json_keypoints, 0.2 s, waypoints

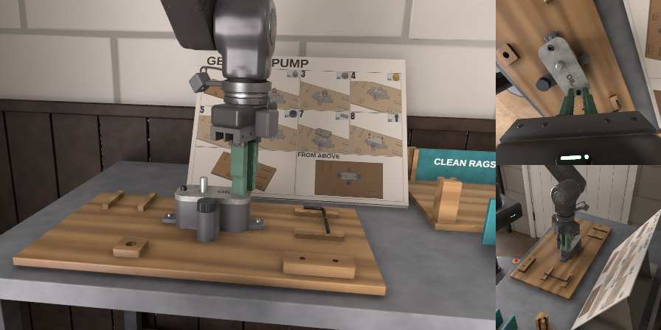R 580 -14 82, 0 0 -100, 98 -19 0, 16. Camera 33 -207 272, 91 31 -27, 33 -94 3
{"arm": {"points": [579.6, -14.5, 202.0, 562.0, -11.0, 82.0, 597.0, -17.7, 82.0]}}

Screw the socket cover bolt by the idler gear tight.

{"arm": {"points": [579.2, -14.4, 202.1, 565.8, -25.5, 82.0, 592.9, -2.2, 82.1]}}
